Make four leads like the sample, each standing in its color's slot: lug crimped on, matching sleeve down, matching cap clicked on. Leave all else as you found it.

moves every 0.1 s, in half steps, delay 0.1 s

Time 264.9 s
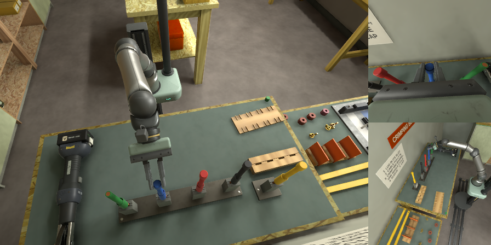C558 R485639279518553417402500479022e446628411

hold
hold
hold
R501498503
R498488520
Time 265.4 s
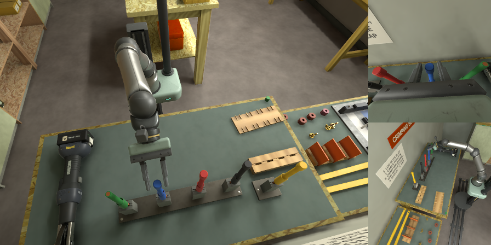C558 R485639279518553417402500479039e446628412

R495476541
R501474561
R517484570
R541504573
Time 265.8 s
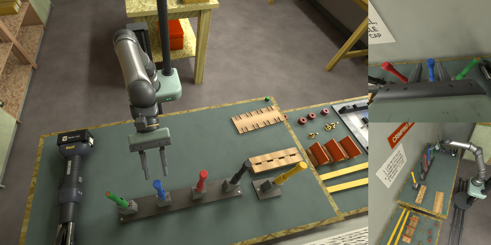C558 R485635289518553417402500479039e445620424

R561524570
R573534566
R577538563
R575538562
